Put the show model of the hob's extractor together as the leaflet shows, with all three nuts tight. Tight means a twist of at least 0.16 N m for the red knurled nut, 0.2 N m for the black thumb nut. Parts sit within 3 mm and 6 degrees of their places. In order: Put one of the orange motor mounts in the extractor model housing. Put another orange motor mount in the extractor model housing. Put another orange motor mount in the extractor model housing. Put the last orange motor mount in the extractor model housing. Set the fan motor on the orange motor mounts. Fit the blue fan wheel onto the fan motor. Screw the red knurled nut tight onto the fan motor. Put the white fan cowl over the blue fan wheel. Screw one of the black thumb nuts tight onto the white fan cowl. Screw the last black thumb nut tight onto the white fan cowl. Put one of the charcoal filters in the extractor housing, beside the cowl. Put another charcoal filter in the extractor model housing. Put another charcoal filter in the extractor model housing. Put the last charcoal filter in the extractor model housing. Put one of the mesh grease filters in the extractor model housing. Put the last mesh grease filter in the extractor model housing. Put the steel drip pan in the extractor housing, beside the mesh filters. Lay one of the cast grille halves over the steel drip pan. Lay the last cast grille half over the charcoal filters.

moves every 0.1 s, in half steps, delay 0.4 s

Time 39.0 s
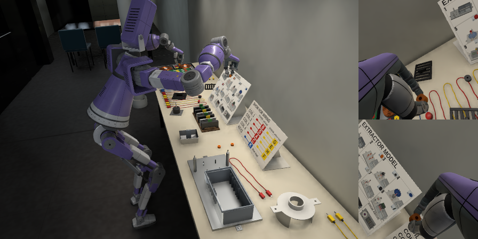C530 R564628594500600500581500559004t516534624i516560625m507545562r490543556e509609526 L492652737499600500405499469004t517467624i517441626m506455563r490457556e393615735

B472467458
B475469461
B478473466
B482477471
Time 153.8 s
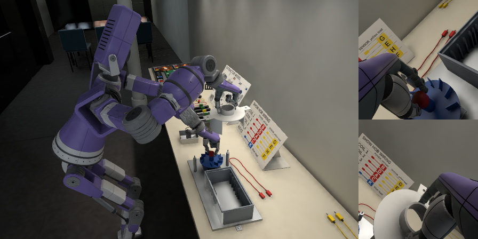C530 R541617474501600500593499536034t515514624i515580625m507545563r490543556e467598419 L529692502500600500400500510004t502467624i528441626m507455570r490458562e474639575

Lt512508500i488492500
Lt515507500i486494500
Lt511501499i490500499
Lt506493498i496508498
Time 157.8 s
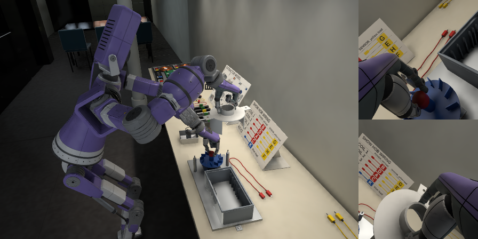C530 R541617474501600500593499536034t515514624i515580625m507545563r490543556e467598419 L529692502500600500400500510005t501467624i529440626m507455570r490458562e474639575

Lt514506500i486495500
Lt510500499i492501499
Lt505491498i497509498
Lt502484497i501516496
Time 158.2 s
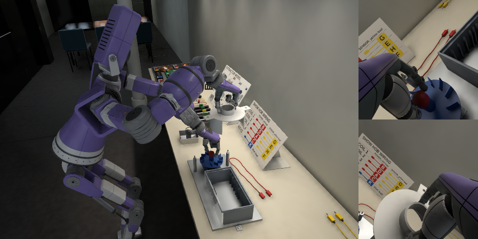C530 R541617474501600500593499536034t515514624i515580625m507545563r490543556e467598419 L529692502500600500400500510013t503473624i526434626m507455570r490458562e474640575

Lt498484497i502517496
hold
Lt498485496i504516495
Lt498484496
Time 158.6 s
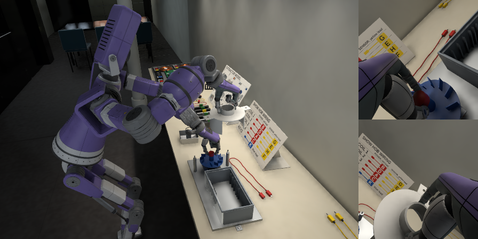C530 R541617474501600500593499536034t515514624i515580625m507545563r490543556e467598419 L529692502500600500400500510013t515473624i515434625m507455570r490458562e474640575

Lt498483496i504517495
Lt499482496i503517495
Lt500481496i503517495
Lt501481497i501517495
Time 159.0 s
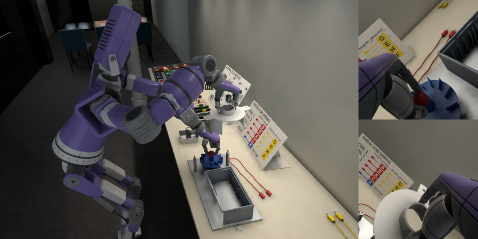C530 R541617473501600500593499535034t515514624i515580625m507545563r490543556e467598419 L529692502500600500400500510012t512472624i517436626m507455570r490458562e474640574

Li499517495
Lt498497500i503503500
Lt497500500i504500500
Lt496502500i504498499
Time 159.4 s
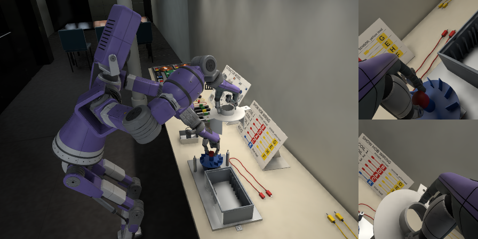C530 R541617473501600500593499535034t515514624i515580625m507545563r490543556e467598419 L529692502500600500400500510007t505469624i525439626m507455570r490458562e474640574

Lt498502500i501497499
Lt504506500i496494500
Lt511508500i489493500
Lt515507500i486494500
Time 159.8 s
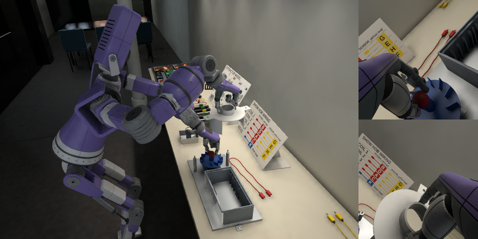C530 R541617474501600500593499536034t515514624i515580625m507545563r490543556e467598419 L529692502500600500400500510005t500468624i530440626m507455570r490458562e474639575

Lt512502500i489498500
Lt506494499i495506499
Lt503486497i500514497
Lt502483496i502517496
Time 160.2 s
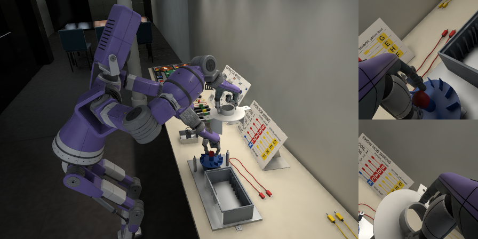C530 R541617474501600500593499536034t515514624i515580625m507545563r490543556e467598419 L529692502500600500400500510015t506474624i523433625m507455570r490458562e474640575

Lt498484496
Li503516496
Lt498484496
Lt498483496i504517495
Lt498482496i504517495
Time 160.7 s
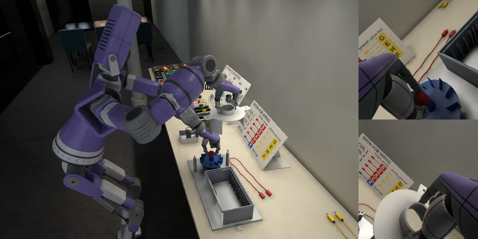C530 R541617474501600500593499536034t515514624i515580625m507545563r490543556e467598419 L529692502500600500400500510013t515473624i516435625m507455570r490458562e474640575

Lt498481496
Lt500481497i502518495
Lt502481497
Lt504482497i498517495
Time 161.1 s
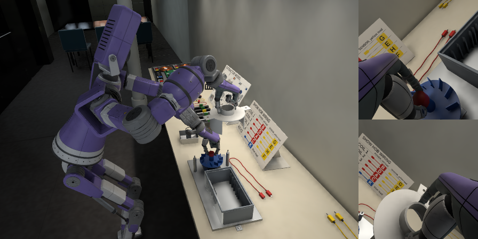C530 R541617474501600500593499536034t515514624i515580625m507545563r490543556e467598419 L529692502500600500400500510012t510472624i520436626m507455570r490458562e474640574

Lt497498500i502501500
Lt496502500i504498500
hold
Lt502505500i499495500
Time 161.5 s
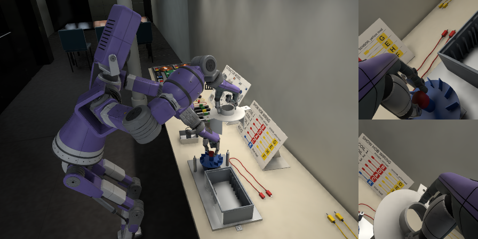C530 R541617474501600500593499536034t515514624i515580625m507545563r490543556e467598419 L529692502500600500400500510004t502467624i528441626m507455570r490458562e474640574

Lt509508500i492493500
Lt514508500i486493500
Lt513505500i487495500
Lt508498499i492503499
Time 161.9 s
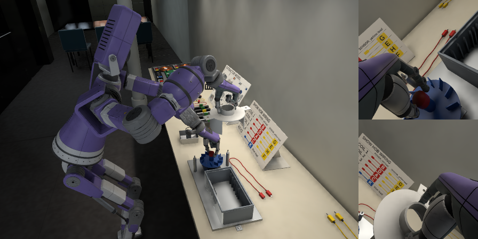C530 R541617474501600500593499536034t515514624i515580625m507545563r490543556e467598419 L529692502500600500400500510006t498468624i531439626m507455570r490458562e474640575

Lt504489498i498511498
Lt502483496i501517496
Lt499484497i503516496
Lt498485496i503516495
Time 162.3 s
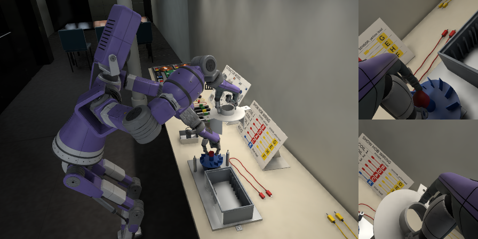C530 R541617474501600500593499536034t515514624i515580625m507545563r490543556e467598419 L529692502500600500400500510018t513476624i517431626m507455570r490458562e474640575

Lt498485496i504516495
Lt498484496
Lt498483496i504517495
Lt498482497i503517495
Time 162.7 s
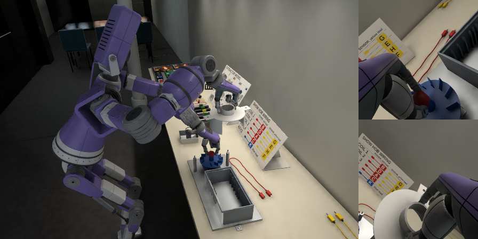C530 R541617474501600500593499536034t515514624i515580625m507545563r490543556e467598419 L529692502500600500400500510012t514472624i516435626m507455570r490458562e474640575

Lt499481497i502518495
Lt501481497i500518495
Lt503481497i499518495
Lt498497500i504503499
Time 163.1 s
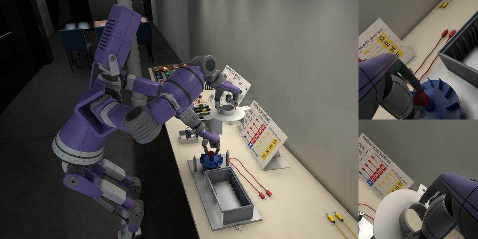C530 R541617474501600500593499536034t515514624i515580625m507545563r490543556e467598419 L529692502500600500400500510011t509471624i521436626m507455570r490458562e474640574

Lt497500500i504500499
Lt497502500i504498500
Lt500503500i501497500
Lt506507500i495494500
